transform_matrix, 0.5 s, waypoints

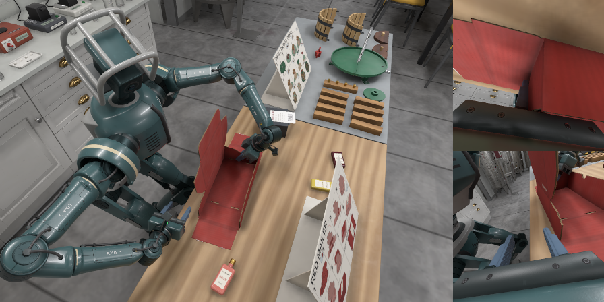R 254 -214 833, 10 93 -35, 99 -11 -1, 60. L 423 82 803, -55 6 -83, -11 -99 0, 3. Base. Camera 509 -668 1706, -12 65 -75, 98 19 0
right matrix: 0.053 0.993 0.103 0.254 0.348 -0.115 0.931 -0.214 0.936 -0.014 -0.351 0.833; gripper: 0.060
left matrix: 0.825 -0.113 -0.553 0.423 -0.096 -0.994 0.061 0.082 -0.556 0.003 -0.831 0.803; gripper: 0.003
base: 0.000 0.000 0.000

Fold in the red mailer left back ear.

right matrix: 0.053 0.994 0.100 0.311 0.348 -0.112 0.931 -0.185 0.936 -0.015 -0.352 0.828
left matrix: 0.818 -0.115 -0.564 0.422 -0.096 -0.993 0.064 0.082 -0.568 0.002 -0.823 0.799; gripper: 0.000
